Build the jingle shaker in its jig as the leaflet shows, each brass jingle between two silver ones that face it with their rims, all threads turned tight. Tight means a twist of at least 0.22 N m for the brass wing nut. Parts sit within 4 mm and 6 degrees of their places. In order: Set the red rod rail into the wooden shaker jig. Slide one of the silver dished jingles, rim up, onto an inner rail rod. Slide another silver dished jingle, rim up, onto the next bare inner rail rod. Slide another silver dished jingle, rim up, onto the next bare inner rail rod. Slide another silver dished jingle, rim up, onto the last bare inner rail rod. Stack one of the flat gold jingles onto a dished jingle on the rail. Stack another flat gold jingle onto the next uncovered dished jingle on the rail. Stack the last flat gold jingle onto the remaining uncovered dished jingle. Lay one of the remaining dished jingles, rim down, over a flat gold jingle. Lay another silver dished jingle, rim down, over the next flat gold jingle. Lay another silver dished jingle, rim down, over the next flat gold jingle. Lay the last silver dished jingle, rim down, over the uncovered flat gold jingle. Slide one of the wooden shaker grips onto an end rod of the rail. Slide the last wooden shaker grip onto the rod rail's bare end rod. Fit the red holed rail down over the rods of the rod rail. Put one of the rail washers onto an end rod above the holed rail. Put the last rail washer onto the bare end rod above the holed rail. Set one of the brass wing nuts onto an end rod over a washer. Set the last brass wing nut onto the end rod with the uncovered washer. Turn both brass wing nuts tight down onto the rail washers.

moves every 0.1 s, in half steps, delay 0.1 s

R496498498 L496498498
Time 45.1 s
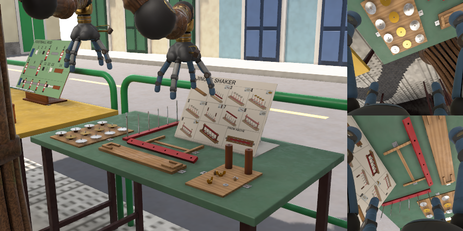C514 R510567620500600500407500536195t500390679i609500679m500609679r391500679e490500517 L406549683500600500593500463195t500610679i610500679m500390679r390500679e394486580

B502498495
B508494482
B515488465
B522482450
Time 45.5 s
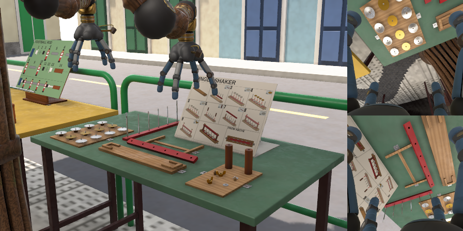C514 R514566615500600500408500540195t500390679i609500679m500609679r391500679e491500515 L413549683500600500592500460195t500610679i610500679m500390679r390500679e396486580

B526478440
B528476436
B527476436
R492494497 B524479442
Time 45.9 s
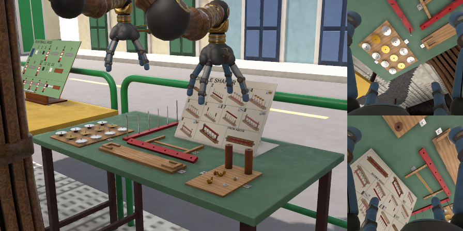C514 R542568593500600500417500556195t500390679i609500679m500609679r391500679e498500499 L455550677500600500583500444195t500610679i610500679m500390679r390500679e416486579

B519483452
B513489467
B506495484
hold
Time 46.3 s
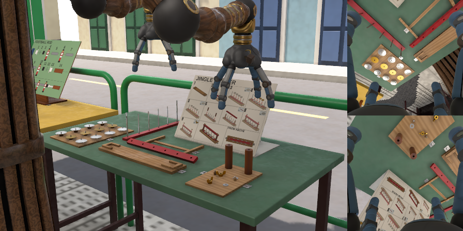C514 R557567573499600500425499566195t500390679i609500679m500609679r391500679e502501484 L481549668499600500575501434195t500610679i610500679m500390679r390500679e433486575

hold
hold
hold
hold
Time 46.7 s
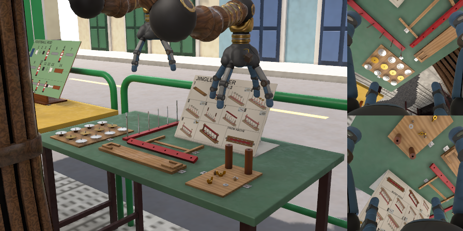C514 R555566573500600500425500566195t500390679i609500679m500609679r391500679e502501484 L479549668500600500575500434195t500610679i610500679m500390679r390500679e433486575

hold
hold
hold
hold
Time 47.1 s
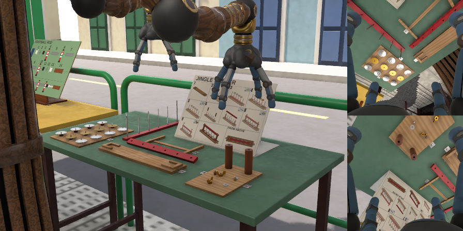C514 R557567573500600500425500566195t500390679i609500679m500609679r391500679e502500483 L481549668500600500575500434195t500610679i610500679m500390679r390500679e434486575

R496500500 L496500500
R498510499e505510503 L498510499e502508504
R498524499e505526503 L498526499e504524505
R498538499e504538505 L498538499e502538504
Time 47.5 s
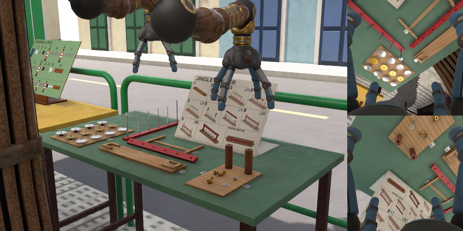C514 R556569573500600500425500566195t500390679i609500679m500609679r391500679e502501484 L480551668500600500575500434195t500610679i610500679m500390679r390500679e433487575

R498548499e502542504 L497548501e500542504
R496550500e501542505 L496550500e500542504
R496542500e502540504 L496544500e502540504
R496534500e503540502 L496536500e502538504
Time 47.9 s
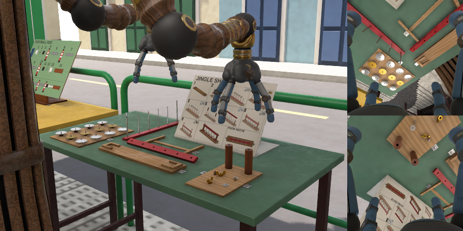C514 R556580573499600500425500566195t500390679i609500679m500609679r391500679e502510484 L480562668500600500575500434195t500610679i610500679m500390679r390500679e433496575

R498536499e505540503 L496538500e502538504
R498538499e505540503 L498540499e502540504
R498538499e505540503 L498540499e502540504
R497538501e503540502 L497538501e502538504
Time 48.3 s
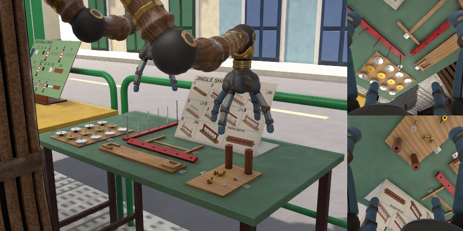C514 R557588573500600500425500566195t500390679i609500679m500609679r391500679e502519484 L480571668500600500575500434195t500610679i610500679m500390679r390500679e433505575

R496532500e505538503 L496532500e505536503
R496520500e506532501 L496520500e506528501
hold
hold
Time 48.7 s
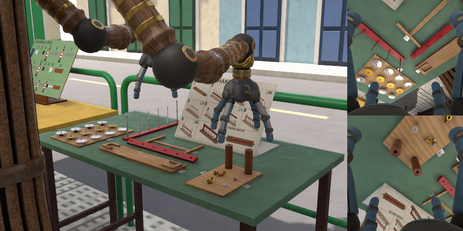C514 R557595573500600500425500566195t500390679i609500679m500609679r391500679e502528484 L480577668500600500575500434195t500610679i610500679m500390679r390500679e433513575

hold
hold
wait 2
L499498502
L499496506501502498500
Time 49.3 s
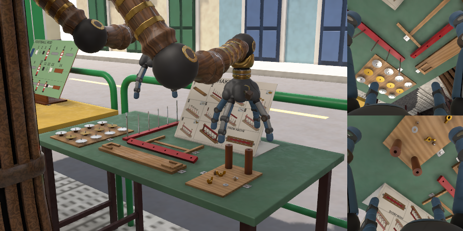C514 R556594573500600500425500566195t500390679i609500679m500609679r391500679e503528484 L480577668500600500575500434195t500610679i610500679m500390679r390500679e434514575

L500492509503502499500
L499490513503504499500
L501488519504504498500e501506519
L502486524505506499500e499508522
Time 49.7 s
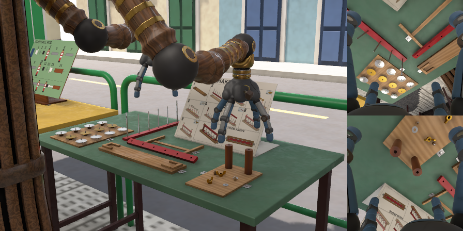C514 R556594573500600500425500566195t500390679i609500679m500609679r391500679e503528484 L481575670500600501574501432195t500610679i610500679m500390679r390500679e434513576

L505484528505508499500e500506525
L505482531506508497500e499506527
L504480532506510497500e499508527
L504478537508512498500e499508530
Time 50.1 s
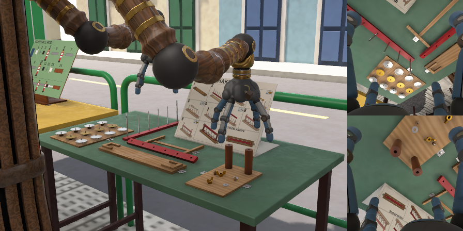C514 R557594573500600500425500566195t500390679i609500679m500609679r391500679e502528484 L482572676501600505570503429195t500610679i610500679m500390679r390500679e433515581

L505478540510512499500e497508533
L504476541510512499500e496508535
L504474541510514499500e495510536
L503474543512516500500e493512537
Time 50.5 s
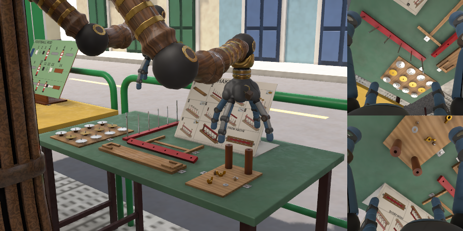C514 R557594573500600500425500566195t500390679i609500679m500609679r391500679e502528484 L484567685503599512563507423195t500610679i610500679m500390679r390500679e432517587

L503476543512518500500e492512539
L501476542511518501500e488512541
L500478541512520502500e485514542
L501480539512522502500e485514542
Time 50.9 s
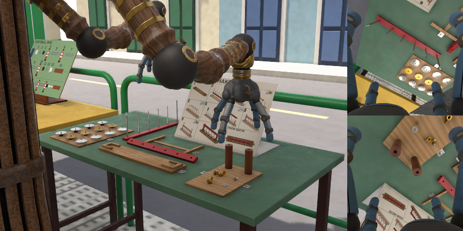C514 R556594573500600500425500566195t500390679i609500679m500609679r391500679e502528483 L485562695503598519552515416195t500610679i610500679m500390679r390500679e430520596

L499484538511522504500e482514543
L495486536510522506500e480514544
L493490533509524508500e478516543
L493496528509526508500e476518542
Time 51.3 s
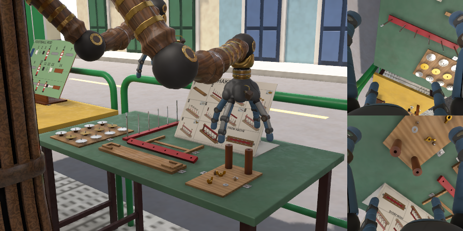C514 R557594573500600500425500566195t500390679i609500679m500609679r391500679e502528483 L486558704503596527537524410195t500610679i610500679m500390679r390500679e426524605

L492500526510526510500e473518540
L490504522509526512500e471516539
L487512518506528513500e468516537
L486518513506528513500e466516536
